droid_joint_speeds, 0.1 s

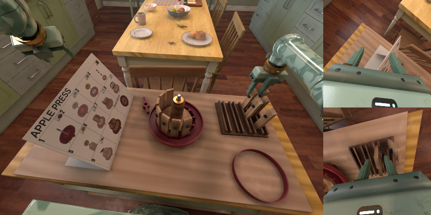R joints 84 26 -64 32 101 -107 34, 652 -367 154, 0 1 -100, 4 -100 -1, 40. L joints 95 70 -74 109 94 -103 94, 557 424 334, 52 24 -82, 43 -90 1, 72. Torso joints 289. Base. Head 7 52. Camera 161 9 597, 62 7 -78, 12 -99 0

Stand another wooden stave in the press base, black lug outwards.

[-0.04, -0.05, 0.00, -0.11, -0.06, 0.10, -0.10, 0.64, 0.00, -0.01, 0.00, -0.01, -0.01, 0.01, -0.01, 0.34, 0.000, 0.000, 0.000, 0.00, 0.00, 0.00]
